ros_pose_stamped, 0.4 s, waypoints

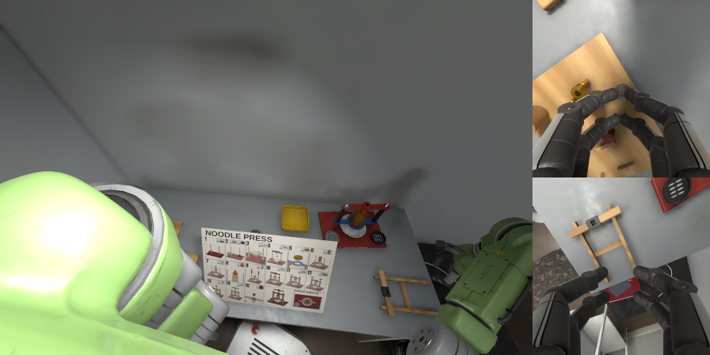R 511 -361 189, 0 0 -100, 100 -2 0, 31, tips 18 -24 147, 18 23 147, -18 23 147, -18 -23 146. L 143 601 25, 0 5 -100, -99 15 0, 7, tips 19 11 148, 18 -12 147, -18 -7 146, -18 5 146. Base. Head 28 50. Camera 100 35 863, 57 30 -77, 47 -88 0
right_pose: {position: {x: 0.5114, y: -0.3605, z: 0.1893}, orientation: {x: -0.713, y: -0.701, z: 0.000, w: 0.001}}
right_gripper: {position: 0.0306}
right_thumb: {thumb_x: 0.0184, thumb_y: -0.0236, thumb_z: 0.1467}
right_index: {index_x: 0.0184, index_y: 0.0231, index_z: 0.1466}
right_middle: {middle_x: -0.0184, middle_y: 0.0232, middle_z: 0.1465}
right_ring: {ring_x: -0.0184, ring_y: -0.0233, ring_z: 0.1464}
left_pose: {position: {x: 0.1429, y: 0.6008, z: 0.0247}, orientation: {x: -0.652, y: 0.758, z: 0.017, w: 0.017}}
left_gripper: {position: 0.0065}
left_thumb: {thumb_x: 0.0185, thumb_y: 0.0108, thumb_z: 0.1475}
left_index: {index_x: 0.0184, index_y: -0.0117, index_z: 0.1472}
left_middle: {middle_x: -0.0184, middle_y: -0.0068, middle_z: 0.1459}
left_ring: {ring_x: -0.0184, ring_y: 0.0052, ring_z: 0.1463}
base: {forward: 0.0000, left: 0.0000, turn_left: 0.000}
head: {pan: 0.488, tilt: 0.875}

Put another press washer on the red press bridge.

right_pose: {position: {x: 0.5116, y: -0.3596, z: 0.1897}, orientation: {x: -0.713, y: -0.701, z: 0.000, w: 0.000}}
right_gripper: {position: 0.0308}
right_index: {index_x: 0.0184, index_y: 0.0239, index_z: 0.1465}
right_middle: {middle_x: -0.0184, middle_y: 0.0235, middle_z: 0.1464}
right_ring: {ring_x: -0.0184, ring_y: -0.0238, ring_z: 0.1463}
left_pose: {position: {x: 0.1500, y: 0.5971, z: 0.0670}, orientation: {x: -0.653, y: 0.757, z: 0.017, w: 0.018}}
left_gripper: {position: 0.0000}
left_thumb: {thumb_x: 0.0187, thumb_y: 0.0017, thumb_z: 0.1439}
left_index: {index_x: 0.0184, index_y: -0.0011, index_z: 0.1436}
left_middle: {middle_x: -0.0184, middle_y: -0.0004, middle_z: 0.1430}
left_ring: {ring_x: -0.0184, ring_y: -0.0014, ring_z: 0.1433}
head: {pan: 0.486, tilt: 0.875}
